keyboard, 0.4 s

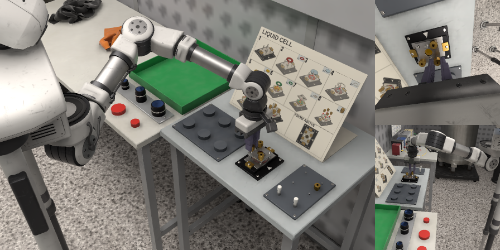R 159 928 994, 0 100 1, -75 0 -66, 16. Base. Camera 1006, -3 64 76, 100 4 0

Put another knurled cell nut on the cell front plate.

> f7 x16
